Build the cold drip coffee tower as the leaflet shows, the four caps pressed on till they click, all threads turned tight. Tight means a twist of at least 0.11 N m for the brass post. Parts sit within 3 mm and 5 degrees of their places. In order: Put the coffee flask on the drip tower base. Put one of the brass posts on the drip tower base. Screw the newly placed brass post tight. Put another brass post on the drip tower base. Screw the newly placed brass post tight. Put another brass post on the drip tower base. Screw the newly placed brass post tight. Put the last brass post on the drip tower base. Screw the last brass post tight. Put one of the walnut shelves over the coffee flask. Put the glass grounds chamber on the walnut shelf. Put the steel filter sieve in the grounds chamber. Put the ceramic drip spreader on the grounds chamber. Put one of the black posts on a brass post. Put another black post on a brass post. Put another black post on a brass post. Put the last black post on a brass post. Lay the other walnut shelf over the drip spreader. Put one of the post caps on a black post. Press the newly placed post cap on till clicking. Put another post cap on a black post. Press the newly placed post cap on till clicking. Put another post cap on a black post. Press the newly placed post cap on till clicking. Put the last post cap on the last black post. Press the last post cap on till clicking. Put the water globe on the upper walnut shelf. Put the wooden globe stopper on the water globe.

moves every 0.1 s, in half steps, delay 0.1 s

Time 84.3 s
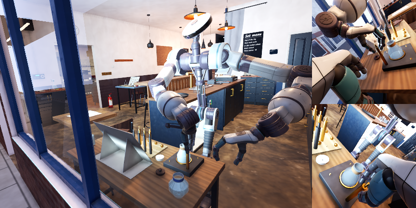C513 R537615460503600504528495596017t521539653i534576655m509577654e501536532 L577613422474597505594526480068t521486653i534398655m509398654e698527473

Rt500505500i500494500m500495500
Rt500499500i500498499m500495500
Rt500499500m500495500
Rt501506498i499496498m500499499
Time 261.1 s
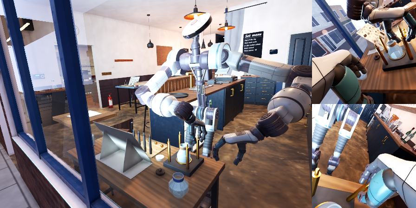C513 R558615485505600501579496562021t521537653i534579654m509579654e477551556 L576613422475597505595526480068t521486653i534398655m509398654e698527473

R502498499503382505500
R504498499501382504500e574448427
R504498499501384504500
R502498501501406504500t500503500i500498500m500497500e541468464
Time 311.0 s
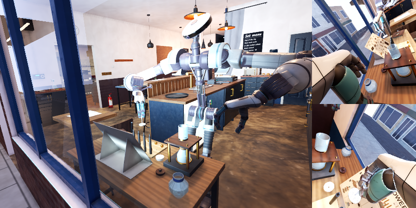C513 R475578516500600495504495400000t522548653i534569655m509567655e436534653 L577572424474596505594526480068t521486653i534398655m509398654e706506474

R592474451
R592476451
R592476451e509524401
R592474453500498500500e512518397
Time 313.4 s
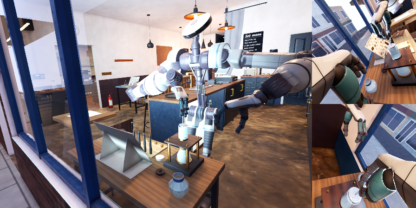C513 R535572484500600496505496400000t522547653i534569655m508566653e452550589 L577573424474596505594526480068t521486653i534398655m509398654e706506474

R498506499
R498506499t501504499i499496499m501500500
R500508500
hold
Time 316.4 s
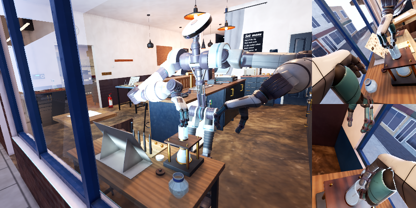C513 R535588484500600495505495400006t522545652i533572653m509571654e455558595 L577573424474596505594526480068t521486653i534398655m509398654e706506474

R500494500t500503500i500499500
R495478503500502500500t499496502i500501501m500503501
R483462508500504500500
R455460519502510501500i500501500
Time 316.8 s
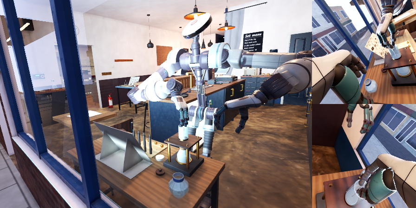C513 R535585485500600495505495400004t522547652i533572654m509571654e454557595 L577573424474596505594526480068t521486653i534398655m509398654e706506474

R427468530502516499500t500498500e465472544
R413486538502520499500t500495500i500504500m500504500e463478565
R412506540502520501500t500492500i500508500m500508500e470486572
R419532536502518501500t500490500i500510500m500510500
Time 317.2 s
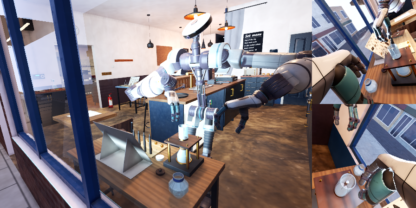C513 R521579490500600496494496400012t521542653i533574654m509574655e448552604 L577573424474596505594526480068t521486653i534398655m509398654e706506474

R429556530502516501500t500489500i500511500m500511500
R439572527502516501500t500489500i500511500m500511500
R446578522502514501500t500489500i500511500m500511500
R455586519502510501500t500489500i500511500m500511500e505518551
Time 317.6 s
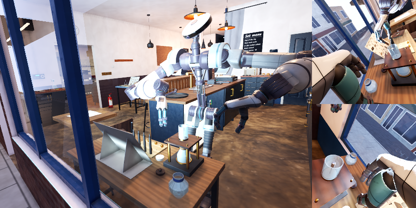C513 R506589498500600497481498402038t521529654i533587655m509588655e445554620 L577573424474596505594526480068t521486653i534398655m509398654e706506474

R465592515500508500500t500488500i500511500m500511500e509520544
R478596511t501488500i500511500m500511500
R488600507499502502500t501490500i500510500m500510500
R495600503m500506500
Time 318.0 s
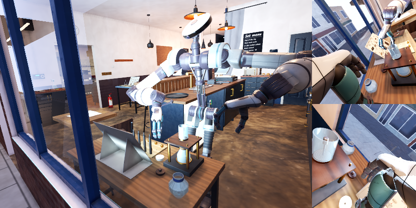C513 R498609501500600498476498403066t521515654i533602655m509602655e448559629 L577572424474596505594526480068t521486653i534398655m509398654e706506474

R500600500e524534511
R500596500e521530506
R500586500e522530504
R502568501e520524503
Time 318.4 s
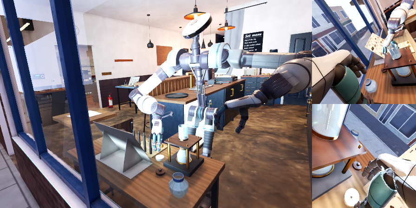C513 R497631501500600499475499403078t522509654i533608655m509607655e453566632 L577573424474596505594526480068t521486653i534398655m509398654e706506474

R501544498
R500522500
hold
R500500500500500500500
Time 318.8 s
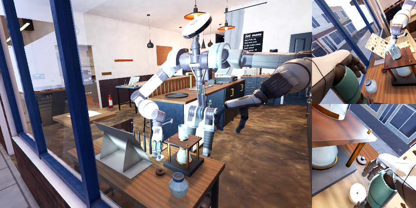C513 R497642502500600498475498403078t522509654i533608655m509607655e456570632 L577573424474596505594526480068t521486653i534398655m509398654e706506474

hold
hold
hold
hold
R502518501
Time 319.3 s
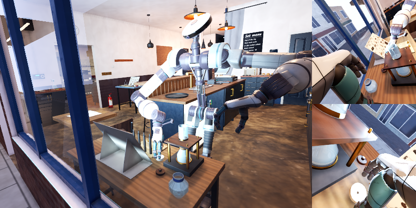C513 R497642501500600498475498403078t522509654i533608655m509607655e456570632 L577573424474596505594526480068t521486653i534398655m509398654e706506474

R502536501t500502500i500498500m500498500
R502540501t500504500i500495500m500495500
R502532501i500498500m500498500
R502520501t499500500i500499500m500499500
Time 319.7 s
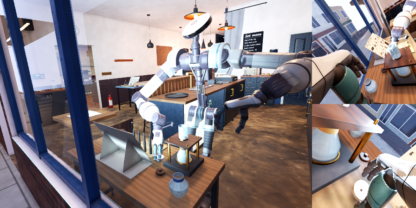C513 R498649501500600498475498403072t522512654i533604655m509604655e458573632 L577572424474596505594526480068t521486653i534398655m509398654e706506474

Rm500499500
Rt500504500i500497500m500497500
Rt500509499i500495500m500495499
Rt501514499i500493500m500493499
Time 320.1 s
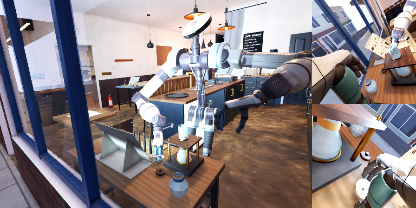C513 R498650502500600499475499403070t521512654i533603655m509603655e458573632 L577572424474596505594526480068t521486653i534398655m509398654e706506474

Rt501514499i500492500m500493499
Rt500512499i500492499m500492499
Rt500510499i500492499m500492499
Rt500511498i500493499m500492499
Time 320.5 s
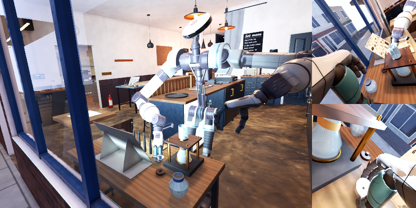C513 R498650502500600499475499403051t522524653i534595654m509595654e458573632 L577573424474596505594526480068t521486653i534398655m509398654e706506474

Rt500512498i499493499
Rm500493499
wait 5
R500474500
R500442500e482478499
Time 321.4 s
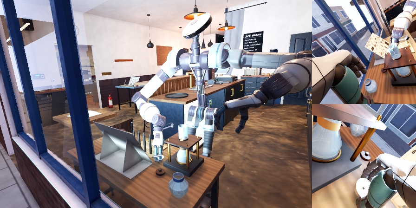C513 R498650502500600498475498403050t522524653i533594654m509594654e459573632 L577573424474596505594526480068t521486653i534398655m509398654e706506474

R499416498e474468497
R502404501e472466494
R506398500e472466490
R510396494500498500500e474466482
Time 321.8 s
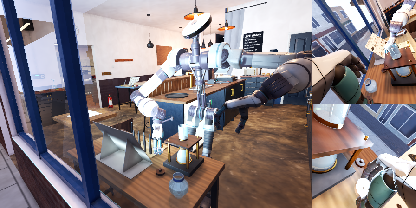C513 R498634502499600498475498403050t522524653i533594654m509594654e454568632 L577573424474596505594526480068t521486653i534398655m509398654e706506474

R517396490501496498500e478468473
R524398488502494499500e481468466
R533400484502492501500e486470455
R541402480502490501500e488472447
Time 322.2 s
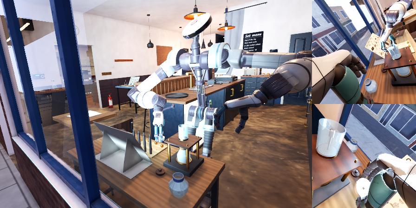C513 R501611500500600498478498403050t522524653i533594654m509594654e449561628 L577572424474596505594526480068t521486653i534398655m509398654e706506474

R545406479502490499500t502513498i500494500e491474442
R548410476501488498500e493474436
R555414474500486500500
R562422472500486500500
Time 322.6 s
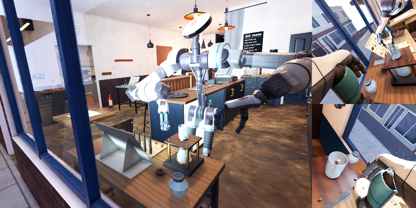C513 R510591496500600498485498401050t522524653i534594655m509594654e447555616 L577573424474596505594526480068t521486653i534398655m509398654e706506474

R574436465500484500500
R581456462500482500500
R574478465502482501500e523492425
R560492471500486500500e520494443
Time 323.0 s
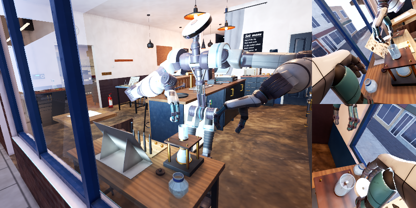C513 R528576487500600498499498400050t523524653i534594655m509594654e451552594 L577573424474597505594526480068t521486653i534398655m509398654e706506474

R538508484501492498500
R516522494501496498500
R504528499
R500526500
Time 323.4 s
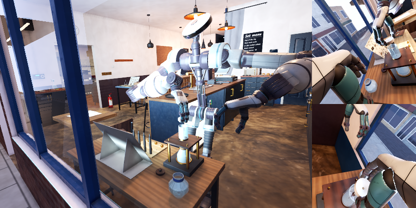C513 R535578484500600499505499400050t523524653i534594655m509594654e453553590 L577573424474596505594526480068t521486653i534398655m509398654e706506474

R500516500498500499500
hold
hold
hold
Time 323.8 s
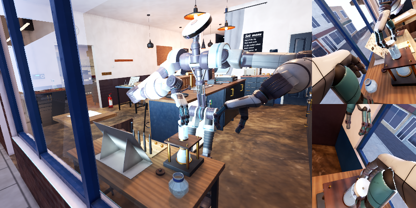C513 R535582484500600498505498400050t523524653i534594655m509594654e454555591 L577572424474596505594526480068t521486653i534398655m509398654e706506474

R500506500
R500512500
R499514502
R499510502
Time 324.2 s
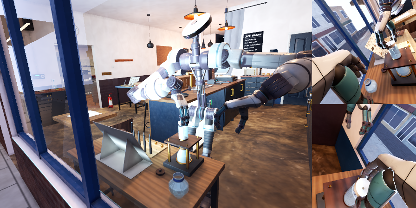C513 R535583484500600498505498400050t523524653i534594655m509594654e454555592 L577573424474596505594526480068t521486653i534398655m509398654e706506474

R502508501
R502508501
R500510500
R500508500
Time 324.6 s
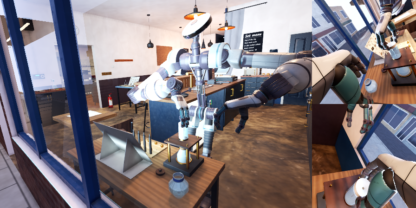C513 R535585484500600498505498400050t523524653i534594655m509594654e454556592 L577572424474596505594526480068t521486653i534398655m509398654e706506474

R500504500
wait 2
R500502500
R498504499t500509499i499495499m500494499
Rt500503500i500498500m500498500
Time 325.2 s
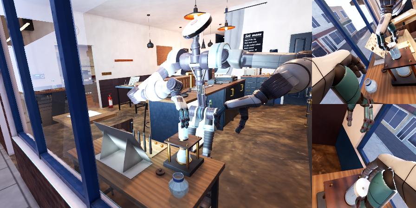C513 R535586484500600498505498400050t523524653i534594655m509594654e455557593 L577572424474596505594526480068t521486653i534398655m509398654e706506474

Rt500499500i500501500m500501500
hold
Ri500501500m500501500
Rt500499500i500501500m500501500
Rt500497500i500503500m500503500
Rt500492500i500506500m500507500
Rt499490500i500509500m500509500
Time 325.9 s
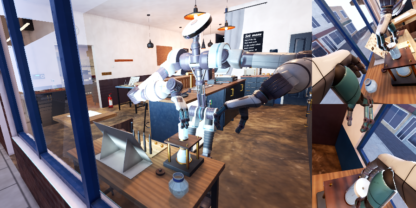C513 R535587484500600498505498400055t523521653i534597655m509597654e455557593 L577573424474596505594526480068t521486653i534398655m509398654e706506474

Rt499492500
hold
hold
hold
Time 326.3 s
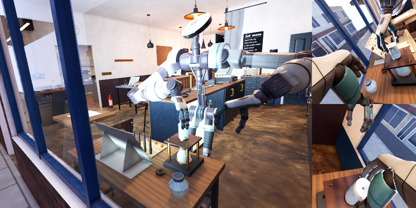C513 R535587484500600498505498400074t522511653i534605655m509605654e455557593 L577573424474596505594526480068t521486653i534398655m509398654e706506474

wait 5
R500496500
R500476500
R497452503
R482442512500498500500
R463446523t500504500i500499500m500498500e467460522
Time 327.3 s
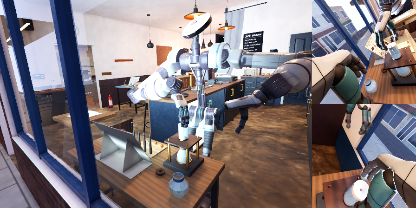C513 R535581484500600498505498400074t522511653i534605655m509605654e454555592 L577572424474596505594526480068t521486653i534398655m509398654e706506474

R438466537500496500500t500508500i500495500m500495500
R420490548t500510500i500492500m500492500
R413510553501496498500t500511500i500490500m500490500
R415520551498496499500t500510500i500489500m500489500
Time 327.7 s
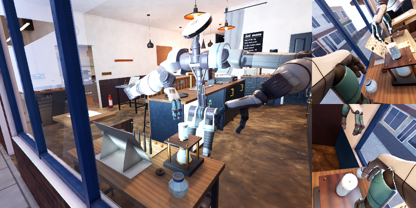C513 R523574492500600497507497400062t522518653i534601655m509601654e446548603 L577573424474596505594526480068t521486653i534398655m509398654e706506474

R418532548498496499500t500509500i499489500m500489500
R425546546t499500500i499498500m500499500e480486600
R431556541500498500500t500505499i499497499m500497499e487488592
R434566538500496500500t499500500i500497500m500498500e493494583
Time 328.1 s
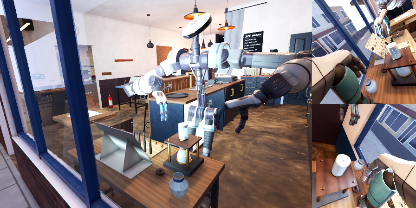C513 R505581503500600496510496401041t522527653i533589655m509589654e440546626 L577572424474596505594526480068t521486653i534398655m509398654e706506474

R438572537t500499500i500499500m499500500e499498579
R440572537500498500500t500504500i500497500m500498500e503496571
R441568533498498499500t500501500i500499500m500499500e503494565
R448564531498498499500m500499500
